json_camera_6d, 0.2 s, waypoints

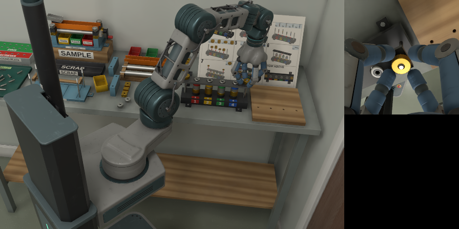R 290 -135 1464, -3 76 65, 18 64 -75, 32, tips 0 -26 158, 25 0 157, 0 26 157, -26 0 157. Base. Camera 963, 3 -76 -65
{"arm": {"position": [0.290, -0.135, 1.464], "rotation": [0.983, -0.096, 0.155, 0.180, 0.641, -0.746], "gripper": 0.032, "thumb": [0.000, -0.026, 0.158], "index": [0.025, 0.000, 0.157], "middle": [0.000, 0.026, 0.157], "ring": [-0.026, 0.000, 0.157]}, "base": [0.000, 0.000, 0.000]}

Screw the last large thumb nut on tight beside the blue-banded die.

{"arm": {"position": [0.290, -0.135, 1.465], "rotation": [0.447, -0.572, 0.687, 0.894, 0.311, -0.323], "gripper": 0.032, "thumb": [0.000, -0.025, 0.157], "index": [0.025, 0.000, 0.157], "middle": [0.000, 0.025, 0.157], "ring": [-0.026, 0.000, 0.157]}, "base": [0.000, 0.000, 0.001]}
